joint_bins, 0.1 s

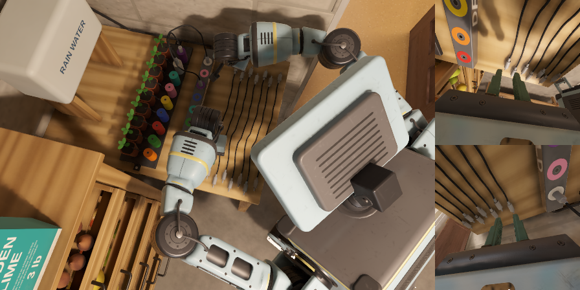R joints 137 13 -110 60 -85 93 -63, 656 -179 85, 9 -31 -95, 96 28 -1, 24. L joints 143 21 -110 92 -67 97 8, 492 139 84, -18 27 -95, -84 -55 0, 24. Torso joints 352. Base. Camera 290 237 1030, 22 -16 -96, -73 -68 -5

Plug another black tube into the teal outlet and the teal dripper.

126 128 123 134 119 122 122 56 125 123 123 126 127 134 127 56 128 128 128 128
